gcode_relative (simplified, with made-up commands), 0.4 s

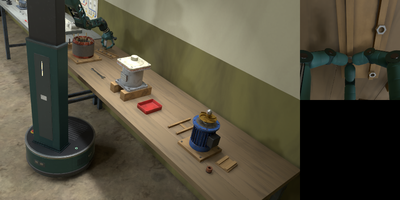R 585 -45 32, 1 -1 -100, -69 72 -1, 10, tips 0 -13 136, 11 6 137, -12 7 136. Base. Camera -1539 -1151 986, 82 25 -51, 37 -92 13

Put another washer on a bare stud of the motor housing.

G91 G1 X0.1 Y0.1 Z13.0 A0.0 B0.0 C0.0 S0.0
